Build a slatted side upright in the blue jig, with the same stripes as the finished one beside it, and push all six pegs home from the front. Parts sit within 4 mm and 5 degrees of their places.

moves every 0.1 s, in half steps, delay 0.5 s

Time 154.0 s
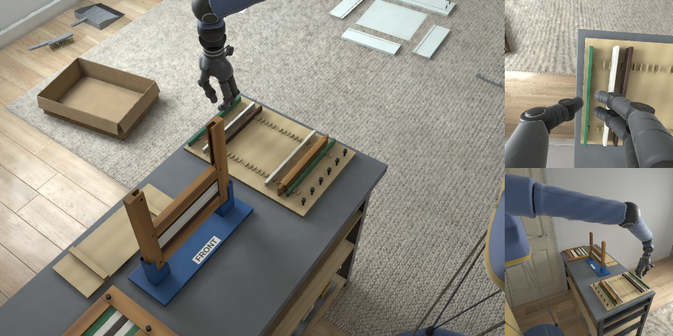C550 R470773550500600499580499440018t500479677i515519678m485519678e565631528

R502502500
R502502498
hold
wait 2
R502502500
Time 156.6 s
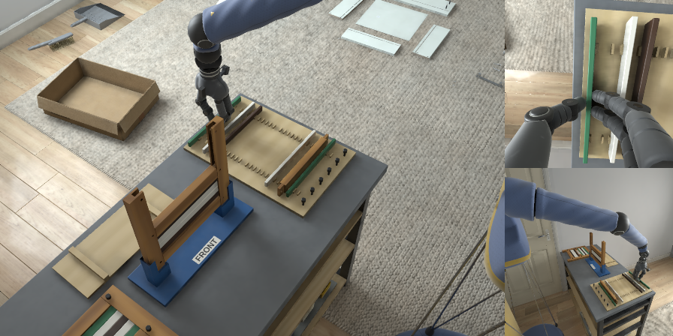C550 R466787545500600500580500440007t500485677i515514678m485514678e559644516

R504458502t500523488i500482492m500483492
R506448498
R513432484
R519418471t500522489
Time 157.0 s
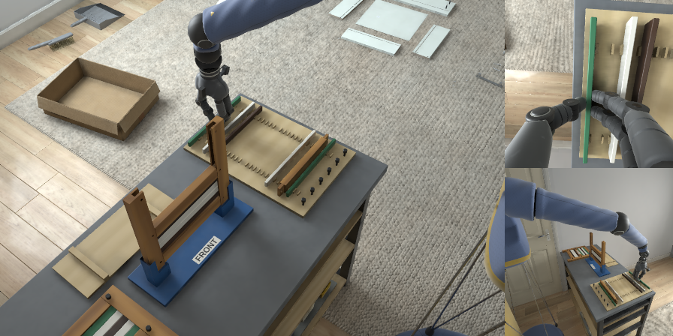C550 R466787544500600500580500440004t500486676i515512678m485513678e559644516

R528412457
R534414447
R534416443e498428510
R536416443e490426502
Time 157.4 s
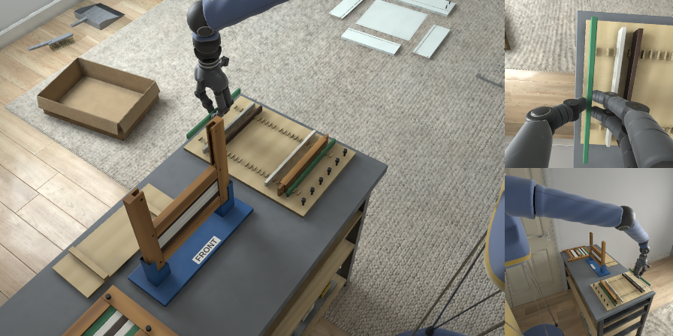C550 R466776544500600500580501440003t500487676i515512678m485512678e562636523

R536418443e492434498
R534418443
R534418443
R536416443
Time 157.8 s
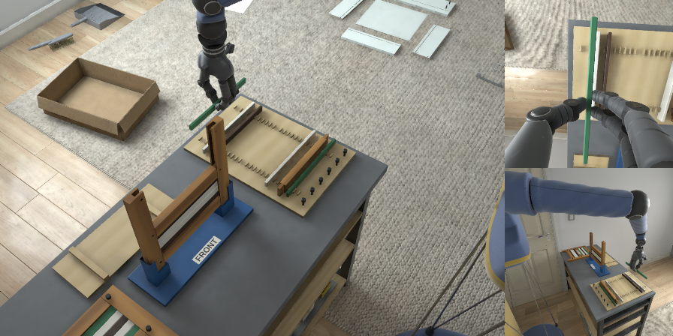C550 R472757533499600501580501440003t500487676i515512678m485512678e571620536

R536418443
R536418445e467442473
R534418443
R532420443
